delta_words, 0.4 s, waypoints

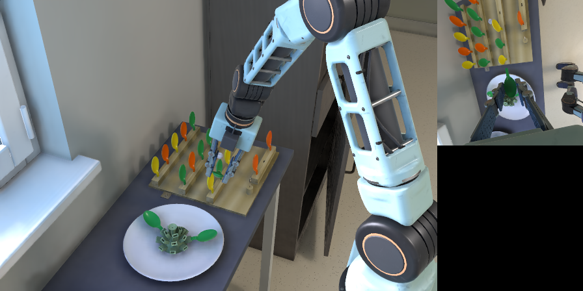R -2 800 906, -23 96 15, 92 27 -27, 29. Base. Camera 968, 0 62 78, 100 0 0

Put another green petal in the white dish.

R left 14 near 65 tipaway 5 ccw 25 tipright 6 close 1 B500500500
